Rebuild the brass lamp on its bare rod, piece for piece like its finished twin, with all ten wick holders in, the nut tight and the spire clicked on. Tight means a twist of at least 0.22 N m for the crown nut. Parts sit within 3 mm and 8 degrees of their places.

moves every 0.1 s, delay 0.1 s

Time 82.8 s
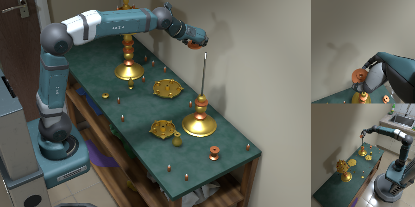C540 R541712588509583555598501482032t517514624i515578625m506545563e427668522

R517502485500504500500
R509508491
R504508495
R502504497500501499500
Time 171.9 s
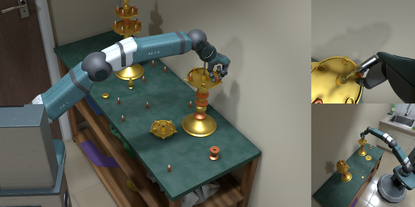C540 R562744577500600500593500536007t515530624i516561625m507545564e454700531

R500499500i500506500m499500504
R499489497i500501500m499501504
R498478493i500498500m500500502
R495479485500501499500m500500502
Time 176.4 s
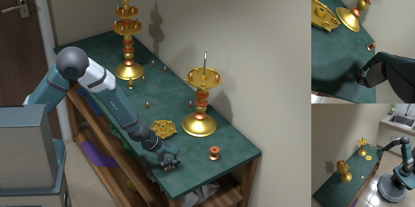C540 R515808518505598484596500530003t515534624i515561625m506544574e438681511

Rt501500500i500501500
Rt501505498i501495498m500500499
Rt501511496i502489496m500500497
Rt501515495i502485495
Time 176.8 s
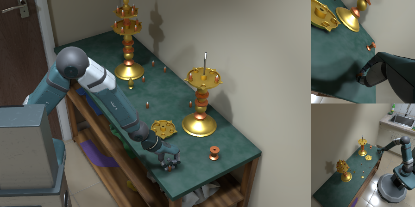C540 R515808518505598484596500530001t515536624i516560625m506544574e438681511

Rm500500497
Rm500500497
R500499500m500500497
R500493500m500500497
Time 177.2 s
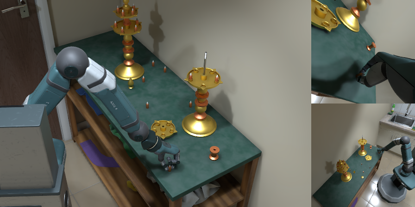C540 R515808518505598484596500530000t515537624i516559625m506544570e438681511

R500486501t502514495m500500497
R500477505500499500500
R500468511500497500500m500500497
R500462520500495500500
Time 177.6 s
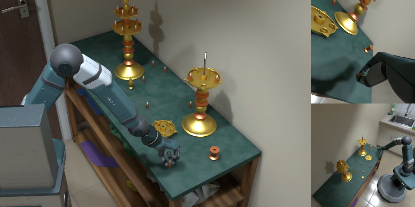C540 R515801519506598484595500531000t515537624i516559625m506544567e434679511

R500459528500494500500
R501459534500493501500m500501498
R501460536500492501500
R501461538500492500500
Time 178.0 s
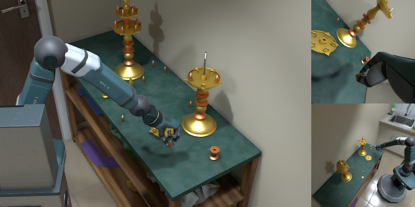C540 R515786529507598484592500538000t515537624i516559625m507544564e423673513

R501461539500492500500
R501461539500492500500
R502462539500493500500
R502462540501493500500
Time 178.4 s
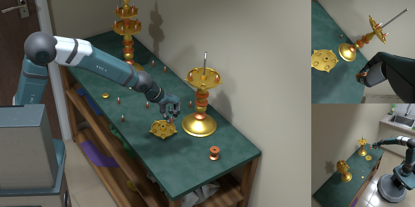C540 R516767546509598484587500550000t515537624i516559625m507545563e416671514

R503463540500493500500
R505463540500493500500
R507464541500493500500
R510466542500494500500
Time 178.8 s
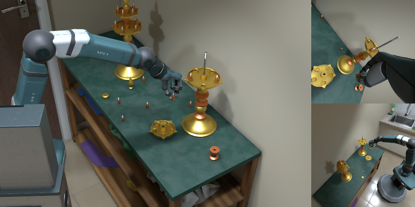C540 R518753560510598486582500558000t515537624i516559625m507545563e414670517

R513469542500494500500
R519473542500495500500
R525477541501496500500
R531484538501497500500
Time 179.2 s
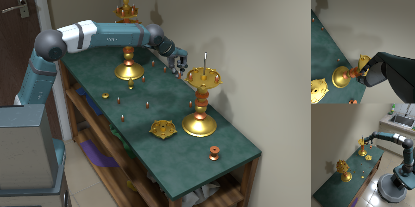C540 R525739579511598486576501565000t515537624i516559625m507545563e421674523

R534490534
R532499528
R526505521500499499500
R517509512
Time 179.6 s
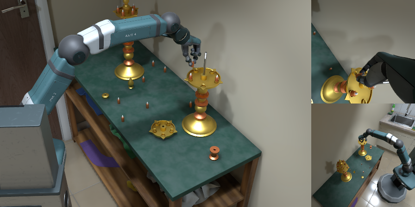C540 R539736592510599487574501567000t515537624i516559625m507545563e436684533

R509511506
R503508502
R501504501501500499500
hold
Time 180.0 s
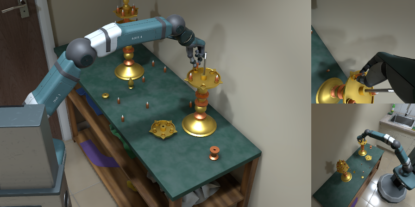C540 R543740595511599487574501568000t515537624i516559625m507545563e441689536

R500501500
hold
hold
hold
R499503499
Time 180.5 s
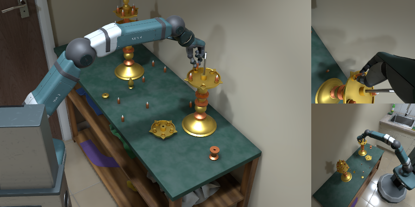C540 R543740595512598487574500568000t515537624i516559625m507545563e441689536

R498506499
R499506499
R500504500
R500504500
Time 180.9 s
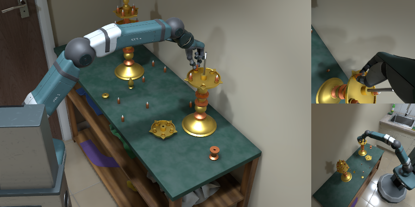C540 R542742595512598487574500567000t515537624i516559625m507545563e440688535

R500504500
hold
hold
hold
R500502500
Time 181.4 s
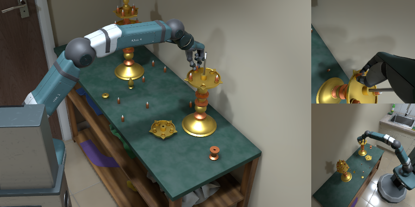C540 R542743595512598487574500567000t515537624i516559625m507545563e440688535

R499503500
R496502497
R493500495
R490500491
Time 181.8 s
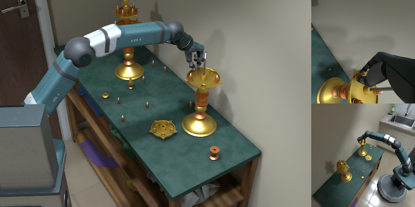C540 R541744594512598487574500567000t515537624i516559625m507545563e440688535

R489500489500501500500
R490500487
R491500486500501501500
R493500485499502501500
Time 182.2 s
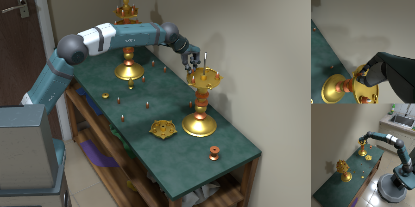C540 R537744589512598487575499567000t515537624i516559625m507545563e435683532

R495500485
R498500487500502500500
R499500491
R500500495
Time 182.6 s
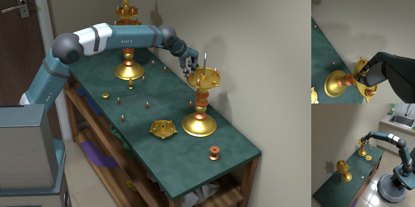C540 R535744584511599487576500565000t515537624i516559625m507545563e432681529

hold
hold
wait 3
R500501499
hold
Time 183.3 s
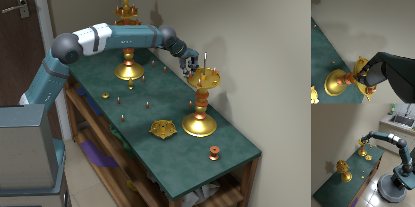C540 R535744583511598487576500565000t515537624i516559625m507545563e432680528

hold
hold
Rt501507498i501493498
Rt501500500i500499500
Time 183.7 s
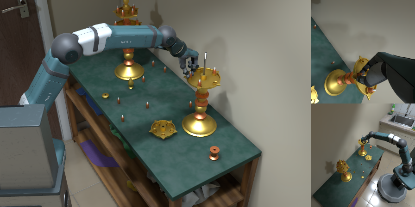C540 R535744583511598487576500565000t515537624i516559625m507545563e432680528

Rt500498500i500502500
Rt500496500i500504500
Rt500492500i500506500m500500502
Rt500491501i500506500m500501504
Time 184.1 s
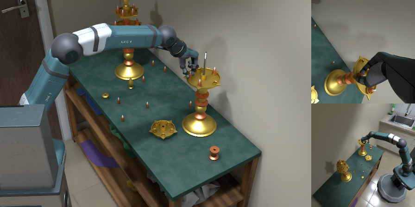C540 R535744583511598487576500565003t515536624i516562625m507545563e432680528

Rt500491500i499503500m500500505
Rt500497500m500498507
R499493501i500499500
R497481504500499499500t500502500i500499500
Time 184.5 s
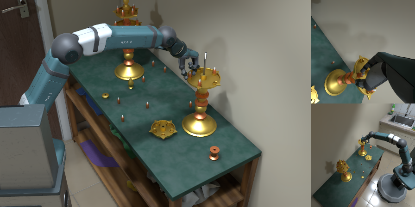C540 R535744583511598487576500565014t515527624i515567625m507545567e432680528

R494477509500497498500m500500502
R489483515499494497500m500500502
R485498522499491495500
R480514530499489492500m499500502
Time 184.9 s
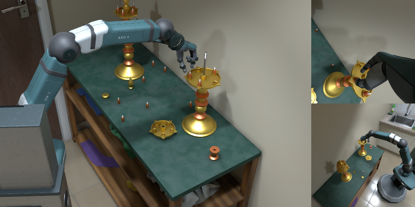C540 R533737587514598487573499568012t515528624i515566625m507543573e429679529

R479529533500487491500
R481540533499487491500
R486547529499489492500
R490552526500491492500
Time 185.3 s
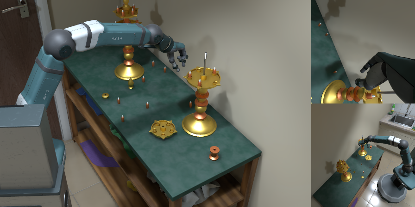C540 R526747599528595489559492580011t515528624i515566625m506543574e426678531

R495554522499492493500
R500555519499493494500
R509554515498496497500
R519551511497498500500
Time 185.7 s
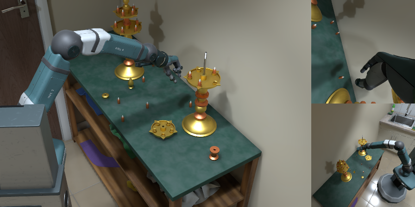C540 R524767608538592492549488586011t515528624i515566625m506543574e431683538

R529547507496500504500
R535542504495503506500
R532535501496503506500
R522528501497502505500
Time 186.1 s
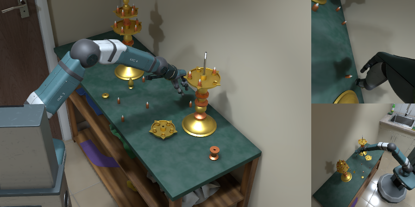C540 R535790612534593486549495587011t515528624i515566625m506543574e444698546

R512518501
R505508500500501501500
hold
hold
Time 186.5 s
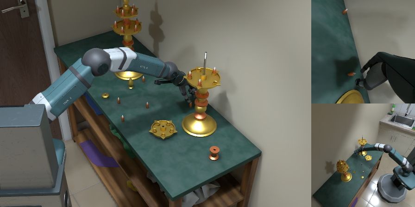C540 R541799612529594482551500586011t515528624i515566625m506543574e450707549

hold
hold
R500499500
hold
R500499501
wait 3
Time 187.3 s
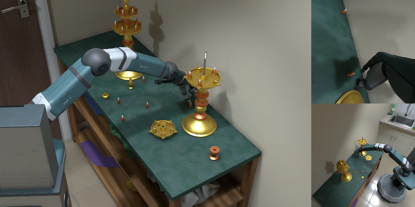C540 R541798612529594483551500586011t515528624i515566625m506543574e450707549

R500505503
R500512506500499500500
R500518506
R499521504
R499517502
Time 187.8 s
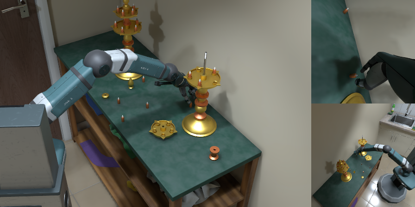C540 R541801613529594483550500586011t515528624i515566625m506543574e451710551

R500512501
R500505501
hold
hold
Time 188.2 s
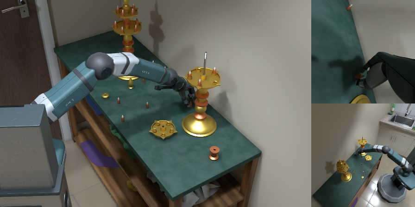C540 R541808614529594483550500587011t515528624i515566625m506543574e452713552

hold
Rt500504500i500495500
hold
Ri500495500
Rt500503500i501495500
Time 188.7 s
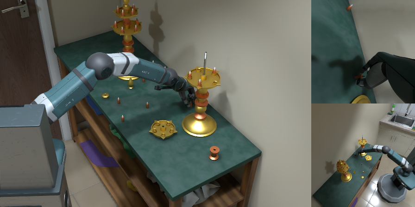C540 R541808614529594483550500587009t515530624i515564625m506543574e452713552

Rt500503500i501495500
Rt500503500i501495500
Rt500499500
Rt500504499i500495498m500500499
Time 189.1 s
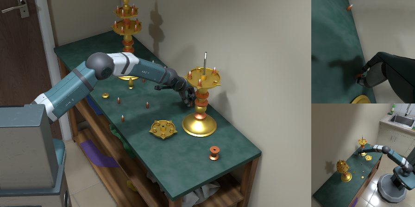C540 R541808614529594483550500587003t515533624i516559626m506543574e452713552

Rt501511497i501489496m501500497
Rt501516494i502486494
Rm500500497
Rt501516495i502486495m500500497
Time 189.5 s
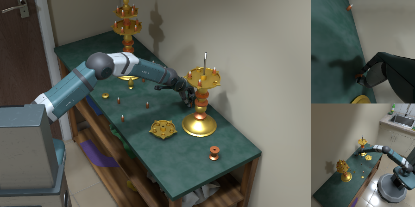C540 R541808614529594483550500587001t515534624i516556625m506543572e452713552

R500496500m500500497
R500490500m500500497
R497480501500499500500t502514495i503485494m500500497
R493469503
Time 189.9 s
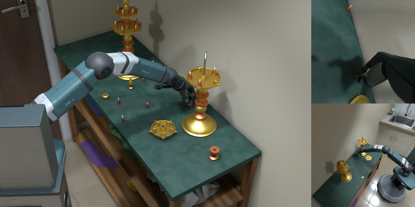C540 R541806614529594483550500587000t515535624i516557625m506543569e452712551

R487460505500498500500m500500497
R481454507500497500500
R481450507500497500500m500500497
R486447504
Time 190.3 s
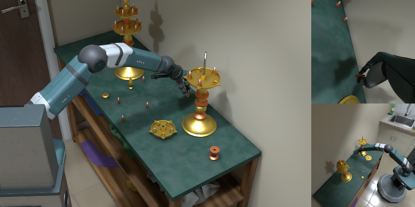C540 R536791616530594484548500588000t515535624i517556625m506544566e446702549

R493446500
R500445496t503515495m500501499
R505445492499501500500
R508446489500502501500
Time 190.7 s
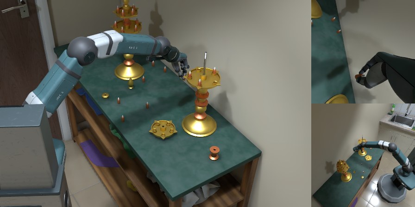C540 R533768617531594484546499589000t515535624i517556625m507544564e439693545

R511448486500503501500
R514451481500504500500
R516457477500504500500
R517467472500505500500
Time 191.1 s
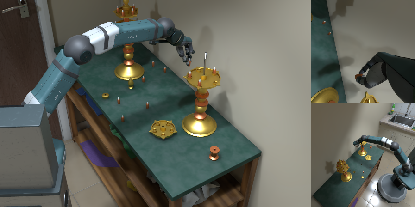C540 R536748612530594483549500587001t515535624i517556625m507544563e438690541

R518480472500505500500
R516492474500505500500
R511502481
R507509488500502500500
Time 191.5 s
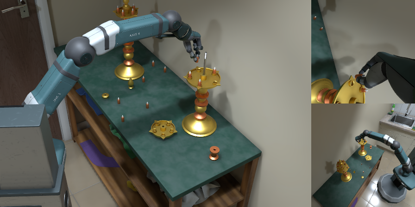C540 R543736600528594481556500583001t515535624i517556625m507544563e440689538

R504510494
R502507497
hold
R500501499500500500500
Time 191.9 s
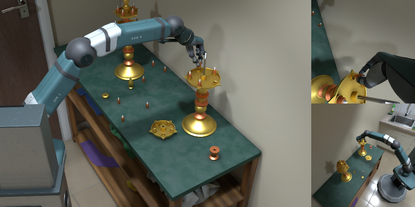C540 R545740597528594480558500582001t515535624i517556625m507545563e440689537

hold
hold
R500500500
Rt504515495
hold
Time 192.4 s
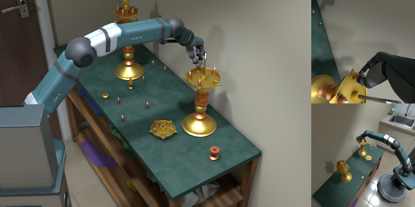C540 R545740596528594480558500582001t515535624i517556625m507545563e440689536

hold
R499503500
R499506501
R499506501
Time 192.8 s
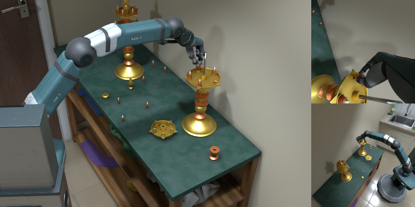C540 R545741596528594480558500582001t516534624i517556625m507545563e440689536

R500504500
R500503500
R500504500
hold
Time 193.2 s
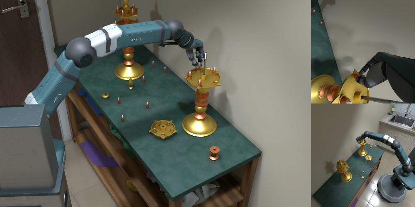C540 R545743597528594480558500582001t516534624i517556625m507544563e440689537

hold
hold
R500502500
R500504500
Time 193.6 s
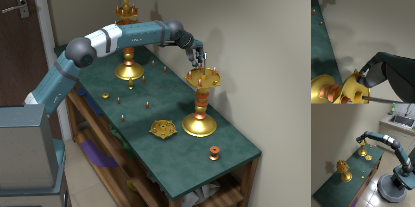C540 R545743597528594480558500582001t516534624i517556625m507544563e440689537

hold
hold
hold
Rt502511497i501490496
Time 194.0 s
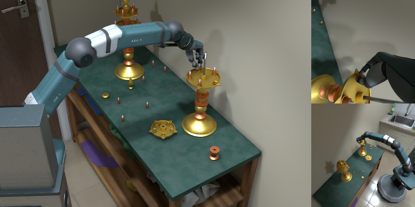C540 R545744597528594480558500582001t516534624i517556625m507544563e440689537

Rt500504499i500496499
Rt500499500i500501500
Rt500497500i500503500
Rt500495500i500505500
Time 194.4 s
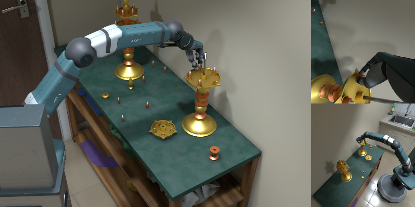C540 R545744597528594480558500582003t516532624i517557625m507545563e440689537

Rt500494500i499509500m500500502
Rt499495500i498511500m500499507
Rt499499500i498511500m500499505
R499498500i499503500
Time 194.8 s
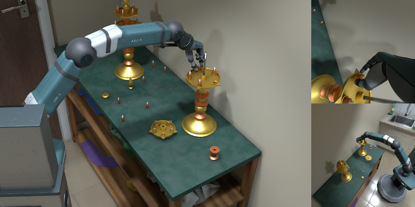C540 R545744597528594480558500582012t516527624i516564625m507544565e440689537

R496488501i500499500m500499504
R491480501
R484481501501500501500i500498500
R476489500502501502500m500500502
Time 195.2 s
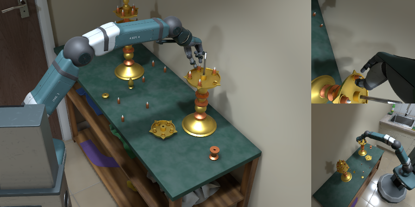C540 R543739597528594481557500582012t515528624i515567625m507542572e439688536

R466503499503502503500m500501502
R458515497504503504500
R454524496504503504500
R454528495504503504500
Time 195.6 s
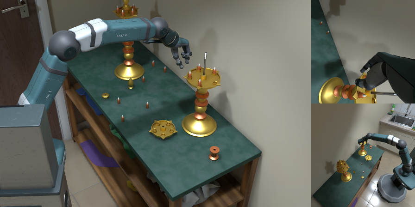C540 R530741596524596484560498580012t515528624i515566625m507543573e429680532

R456531494504503505500
R457533493503503505500
R458535493503503505500
R459535493503504505500
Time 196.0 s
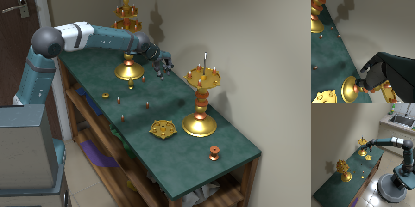C540 R509755594517598489564497577012t515528624i515566625m507543574e418673527

R459535493504504505500
R459536492503503505500
R459536492503503505500
R460536493503503505500
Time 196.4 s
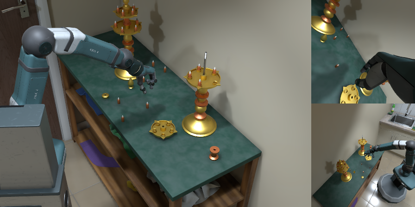C540 R494769591511599493567498574012t515528624i515566625m507543574e412671524

R461537492503503505500
R461537492503502504500
R462537493503502504500
R466536495502501504500
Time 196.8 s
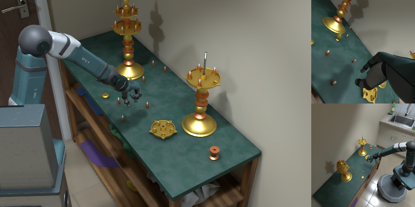C540 R475786587504600498571498571012t515528624i515566625m507543574e409670524

R476531498501500503500
R485524501501500502500
R492513502
hold
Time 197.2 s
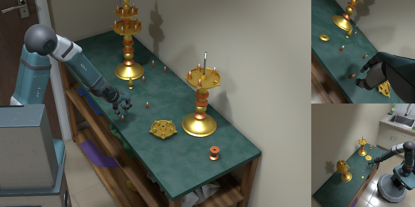C540 R466798586500600500571500570012t515528624i515566625m507543574e412672528

R500500500
hold
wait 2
R500506504
R500512507500499500500
